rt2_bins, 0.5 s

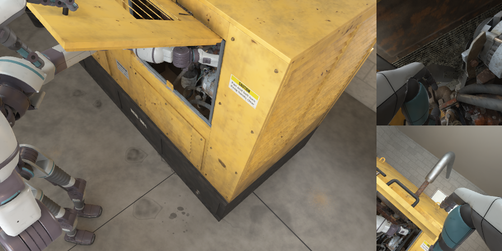R 442 -81 1860, 40 47 -79, 40 69 60, 119, tips 21 -14 152, 30 130 154, 6 130 155. L 900 611 1260, 61 79 -9, -80 60 -6, 27, tips 11 -29 138, 22 -99 145, 8 -54 93. Camera 771 -579 2274, -2 57 -82, 100 9 4

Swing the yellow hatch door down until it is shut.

0 128 128 128 128 128 128 0 128 128 128 128 128 128 128 128 128 119 114 131 128 128 128 172 131 131 129 128 128 128 128 128 128
